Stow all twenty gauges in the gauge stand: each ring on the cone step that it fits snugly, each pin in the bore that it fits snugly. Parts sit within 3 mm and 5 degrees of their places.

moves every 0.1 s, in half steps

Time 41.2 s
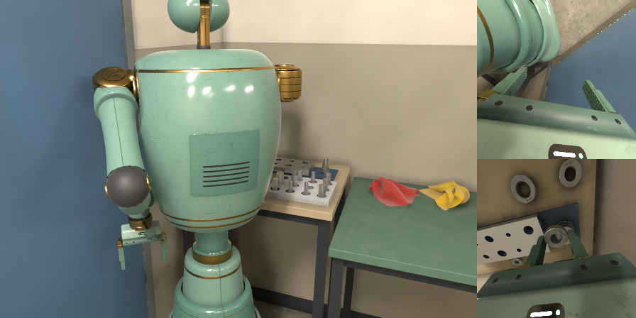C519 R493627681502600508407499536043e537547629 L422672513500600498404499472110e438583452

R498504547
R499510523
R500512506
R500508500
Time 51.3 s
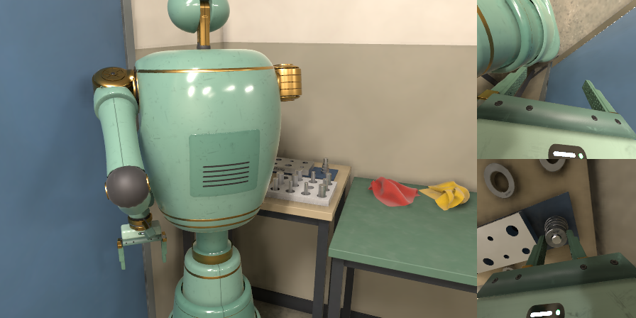C519 R492635688499600501411499545039e521558627 L422672513500600498404499472110e438583452

R499498498500500500514
R499498498500500500511
hold
hold
R500492500
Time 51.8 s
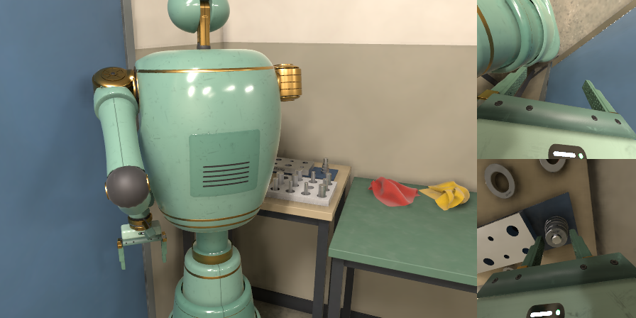C519 R492635688499600501411499545050e521558627 L422672513500600498404499472110e438583452

R501478502
R505468496
R510468484
R519474467
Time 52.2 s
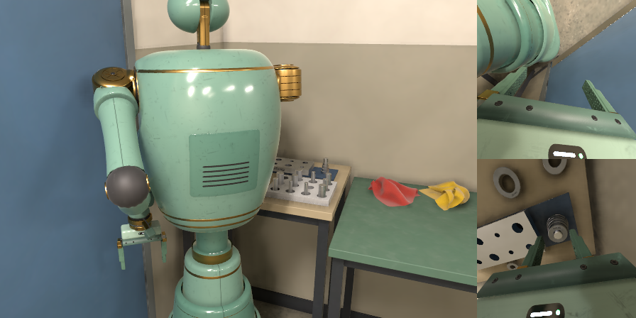C519 R493630687499600501411499545050e528553628 L422672513500600498404499472110e438583452

R528482445
R535496421498500501522
R537508406
R539518401
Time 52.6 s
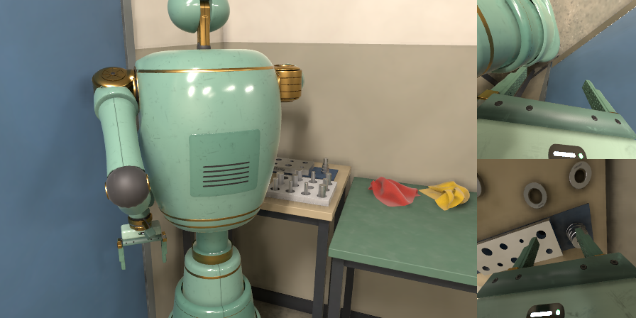C519 R500629671499600501411498545072e549546627 L422672513500600498404499472110e438583452

R542524404
R545530407
R547534407
R545534405
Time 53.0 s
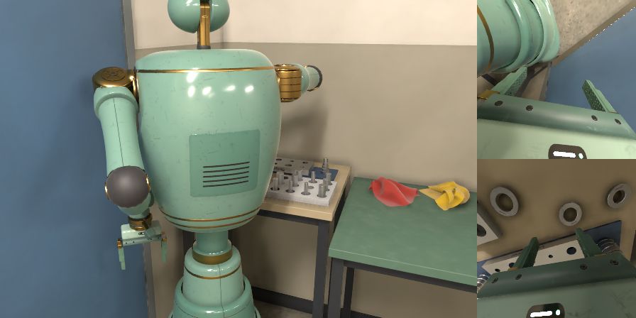C519 R509635651499600501411498545072e565547622 L422672513500600498404499472110e438583452

R541532407
R538528410
R534526417
R527520434
